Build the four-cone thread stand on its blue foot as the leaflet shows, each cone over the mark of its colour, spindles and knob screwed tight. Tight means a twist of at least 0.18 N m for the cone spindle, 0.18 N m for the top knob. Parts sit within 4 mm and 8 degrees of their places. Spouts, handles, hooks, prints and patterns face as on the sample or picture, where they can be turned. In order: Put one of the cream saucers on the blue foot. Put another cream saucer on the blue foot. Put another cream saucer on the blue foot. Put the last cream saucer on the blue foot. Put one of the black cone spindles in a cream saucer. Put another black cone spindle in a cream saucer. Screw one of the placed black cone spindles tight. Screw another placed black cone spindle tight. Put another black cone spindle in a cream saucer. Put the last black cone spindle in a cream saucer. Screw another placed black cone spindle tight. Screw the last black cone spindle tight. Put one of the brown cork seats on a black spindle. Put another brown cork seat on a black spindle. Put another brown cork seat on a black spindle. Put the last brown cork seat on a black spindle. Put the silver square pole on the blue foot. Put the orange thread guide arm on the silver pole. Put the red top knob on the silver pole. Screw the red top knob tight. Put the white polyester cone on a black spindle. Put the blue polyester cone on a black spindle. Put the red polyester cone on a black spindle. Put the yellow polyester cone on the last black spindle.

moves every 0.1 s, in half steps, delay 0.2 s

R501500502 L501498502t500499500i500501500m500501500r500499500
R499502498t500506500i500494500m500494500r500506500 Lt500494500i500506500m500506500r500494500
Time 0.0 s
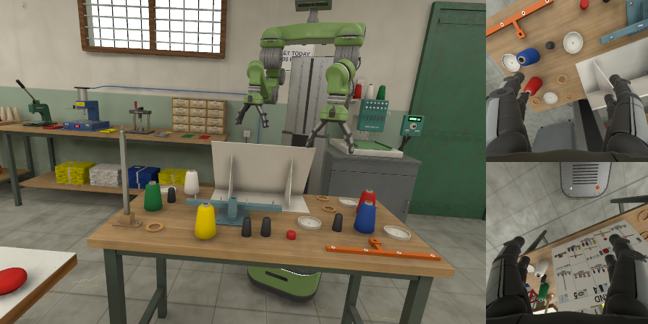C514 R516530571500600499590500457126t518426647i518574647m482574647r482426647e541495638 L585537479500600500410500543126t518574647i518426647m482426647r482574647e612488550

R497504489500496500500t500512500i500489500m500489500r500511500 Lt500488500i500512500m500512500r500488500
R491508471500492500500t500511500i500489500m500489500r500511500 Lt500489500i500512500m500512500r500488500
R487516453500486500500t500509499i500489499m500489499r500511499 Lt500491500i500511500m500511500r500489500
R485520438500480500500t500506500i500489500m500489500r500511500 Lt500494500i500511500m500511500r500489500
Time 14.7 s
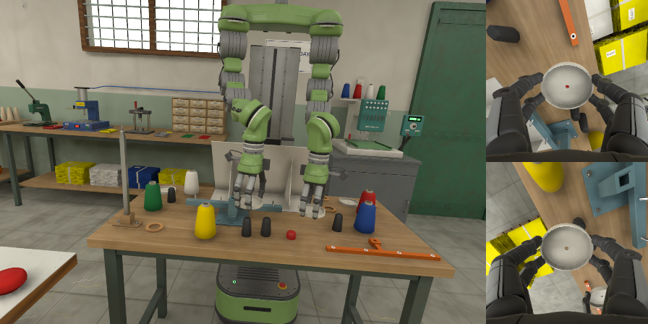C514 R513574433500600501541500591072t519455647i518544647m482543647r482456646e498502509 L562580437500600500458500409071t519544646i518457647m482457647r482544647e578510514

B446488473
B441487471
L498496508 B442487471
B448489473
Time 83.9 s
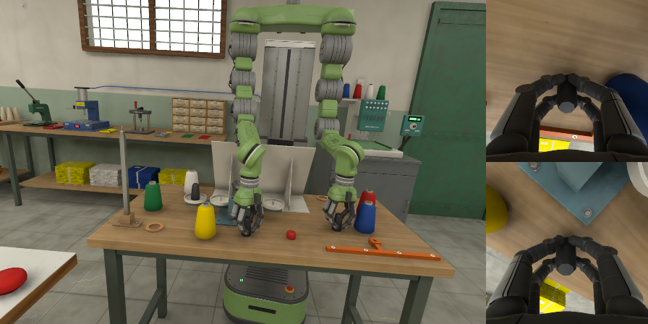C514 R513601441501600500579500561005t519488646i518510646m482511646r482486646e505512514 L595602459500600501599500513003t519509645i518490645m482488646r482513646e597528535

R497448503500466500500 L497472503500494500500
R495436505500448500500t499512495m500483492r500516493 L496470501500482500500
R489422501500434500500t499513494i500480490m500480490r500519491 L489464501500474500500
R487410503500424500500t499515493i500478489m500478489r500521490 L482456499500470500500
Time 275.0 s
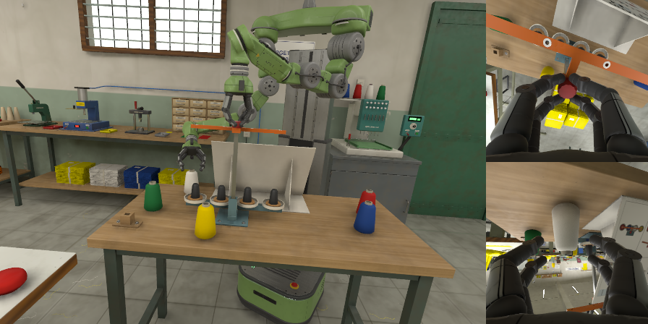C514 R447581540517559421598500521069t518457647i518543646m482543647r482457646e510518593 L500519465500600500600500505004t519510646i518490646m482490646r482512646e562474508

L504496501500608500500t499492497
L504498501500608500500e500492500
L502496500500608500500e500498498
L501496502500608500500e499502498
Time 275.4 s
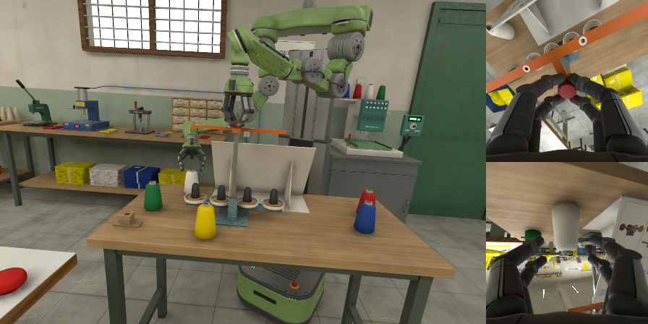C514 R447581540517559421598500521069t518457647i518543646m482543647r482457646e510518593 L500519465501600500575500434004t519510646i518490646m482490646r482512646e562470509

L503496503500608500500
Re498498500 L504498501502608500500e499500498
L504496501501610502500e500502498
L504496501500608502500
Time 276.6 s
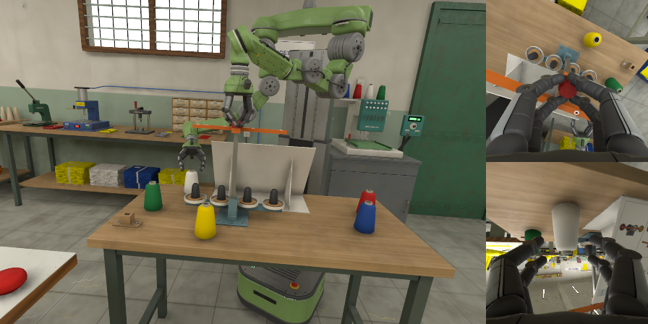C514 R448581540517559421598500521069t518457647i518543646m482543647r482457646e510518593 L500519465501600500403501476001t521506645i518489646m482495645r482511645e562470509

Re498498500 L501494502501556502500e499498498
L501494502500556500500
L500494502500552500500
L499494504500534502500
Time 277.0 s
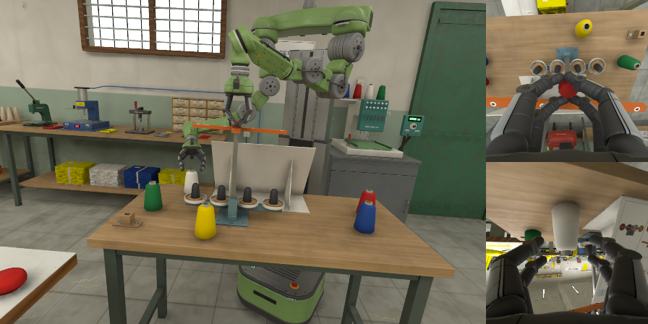C514 R448581540517559421598500521069t518457647i518543646m482543647r482457646e510517593 L500519465501600500402501521000t523502643i518488647m482499643r482510645e562470509

L501494504500516502500
hold
hold
R501504494e500516498
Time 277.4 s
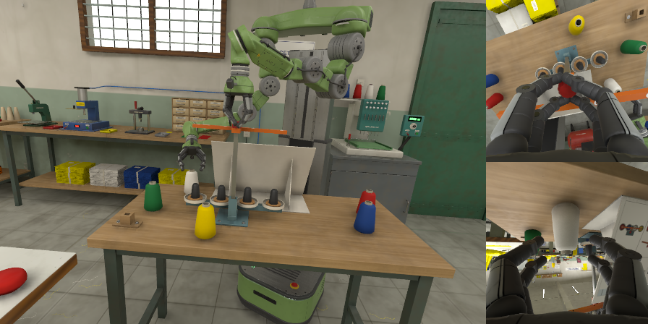C514 R448581540517559421598500521069t518457647i518543646m482543647r482457646e510517593 L500519465500600500406500535000t522499641i518488647m482500643r482511645e563470509

R502510486
R504516476500500498500
R505520470
R510526468
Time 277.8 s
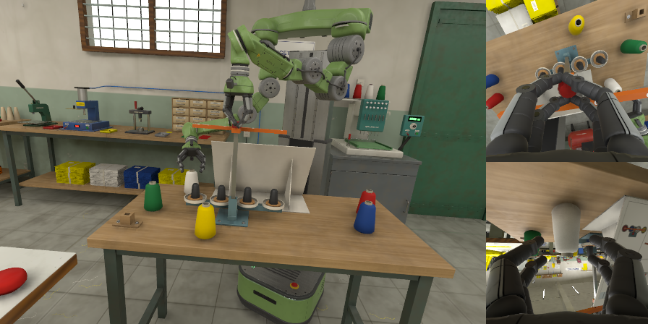C514 R448583537517559421598500521069t518457647i518543646m482543647r482457646e509520593 L500519465500600500407500535000t522498641i518488647m482500643r482511645e562471509

R510524468
R510522469
R509520473
R505514479
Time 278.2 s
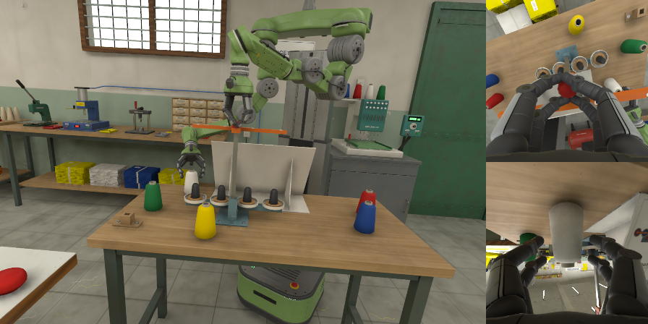C514 R449588530518559421598499521069t518457647i518543646m482543647r482457646e508520591 L500519465501600500407500536000t522499641i518488647m482500643r482511645e562470509

R505508489
hold
R502498500
R502498500
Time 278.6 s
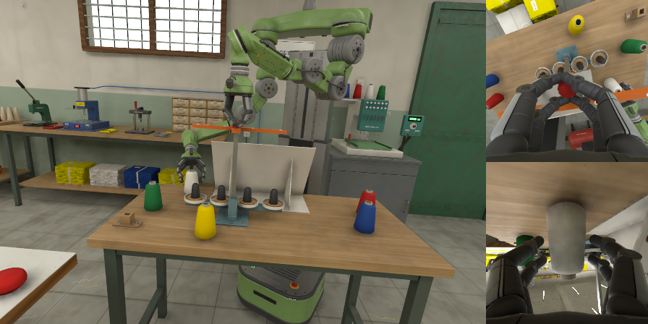C514 R450591527518559421598499521069t518457647i518543646m482543647r482457646e508521591 L500519465501600500407500536000t522499641i518488647m482500643r482511645e562470509

hold
Rt500503500i500497500m500497500r500503500 Li500515493m500502498
Rt500505500i500495500m500495500r500505500 Lt497512504i500505497m500492501r500499499
Ri500495500r500505500 Lt497529506i500485500m500472504r500518502
Rt500505500i500495500m500495500r500505500 Lt497540506i500471499m500459503r500530501
Rt500505500i500495500m500495500r500505500 Lt497541507i500469499m500457504r500529501
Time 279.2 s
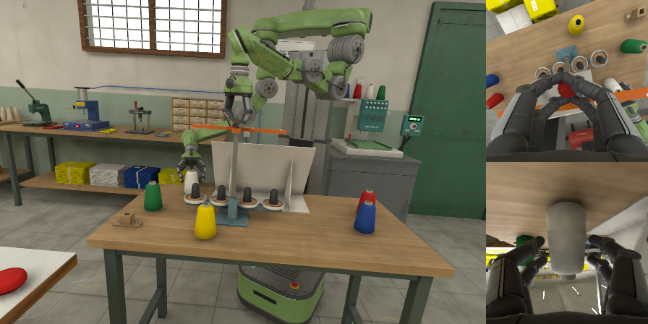C514 R450591527517559421598499521063t518460647i518540646m482540647r482460646e508521591 L500519465501600500407500536000t523499641i518487647m482499643r482512645e562470509

Rt500505500i500495500m500495500r500505500 Lt497533501i500479499m500469500
Rt500505500i500495500m500495500r500505500 Lt498512500i500492500m500488500
Rt500501500i500500501m500495500r500505500 Lt499503500i500498500m500497500
Ri500501500m500495500r500505500 L504500499t500498500
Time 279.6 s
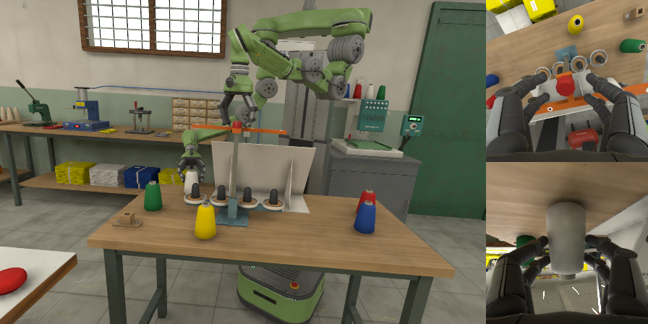C514 R450591527517559421598499521054t518465647i518535647m482536647r482465646e508521591 L500519466500600500407500536065t519540647i518459646m482460647r482540647e562470509

Rm500495500r500505500
Rt500502499i500498499m500498499r500501499 Lm500501500
Rt500509498i500488498m500489498r500510498
Rt500516496i500478495m500479494r500520494
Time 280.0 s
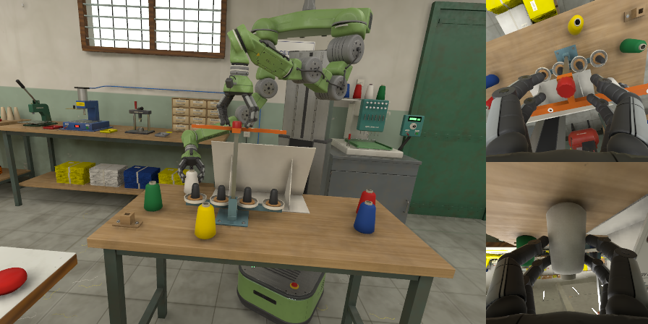C514 R450591527517559421598499521054t518466647i518536647m482532647r482469647e508521591 L500519465500600500407500536070t518543647i518457647m482456647r482542647e562470509

Rt500519495i500473493m500474492r500526492
R502496500
R502488500r500524493 L504496501
R503476503r500523493 L504494501
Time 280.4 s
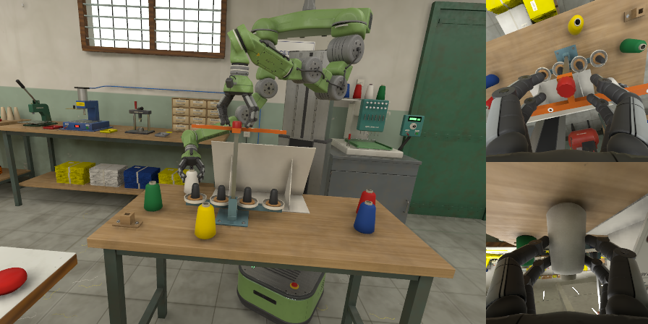C514 R450590527517559421598499521049t518468646i518534646m482530646r482471646e508521591 L500519465500600500407500536070t518543647i518457647m482457647r482543647e562470509

R504456509497502497500 L504490501e493506494
R506436518491506494500 L504486501
R509416531485510488500 L504482501
R513404547478514480500 L504478501
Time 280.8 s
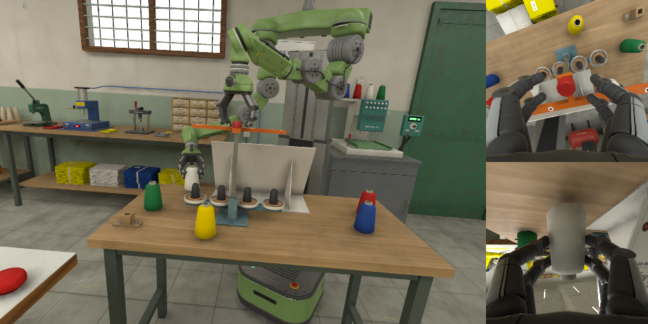C514 R450582529517557419598498519049t518468646i518534646m482530646r482472646e511520592 L500517465500600500407500536070t518543647i518457647m482457647r482543647e562471509

R514394557473516475500 L504474501
R515388562470518472500 L502472500
R515386564468518471500 L498472500e487492493
R516386566466516471500 L497474497
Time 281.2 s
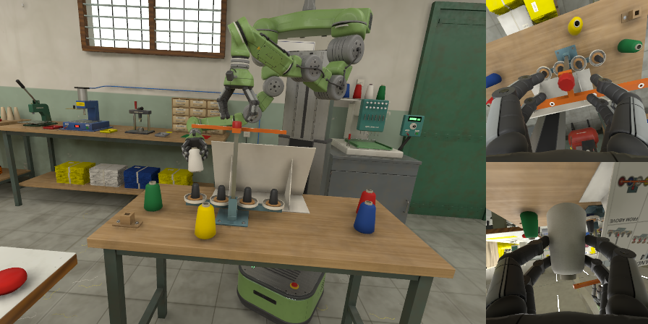C514 R452561539514540409598485509049t518468646i518534646m482530646r482472646e518519594 L500513465500600500407500536070t518543647i518457647m482457647r482543647e562468508

R516388566464514470500 L493478494
R516388568462512470500 L489482493
R515390570459510467500 L488486491
R518394568459508467500 L488490491
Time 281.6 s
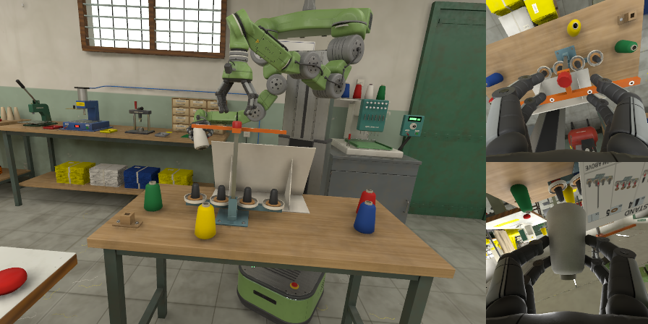C514 R455540551510518402595468503049t518468646i518534646m482530646r482472646e522517595 L498508464500600500407500536070t518543647i518457647m482457647r482543647e560466507

R516414560462506472500 L490494491
R513436547468502479500 L491498494
R513450538471500482500 L494498492
R513450538471498482500 L494498492
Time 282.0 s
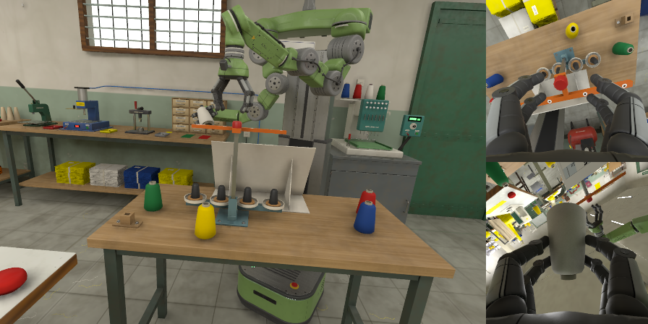C514 R457519565504489401586449510049t518468646i518534646m482530646r482472646e524516595 L495507462500600500407500536070t518543647i518457647m482457647r482543647e556463505

R518440552458496477500 L488498489
R523426570444494469500 L483500487
R529428582432488466500 L481500485
R532436585424480466500 L485500486
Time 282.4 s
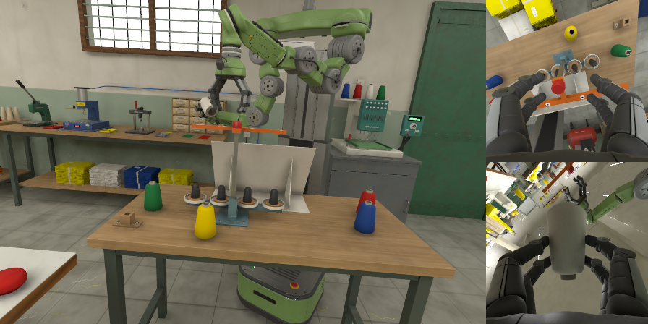C514 R460506575502461408576440527049t518468646i518534646m482530646r482472646e525524594 L492507460501600500407500536070t518543647i518457647m482457647r482543647e553462503

R533452583418472473500 L491498487
R534470579416464483500 L492498492
R531484580417458493500 L495498495
R528490585420452505500 L497498497
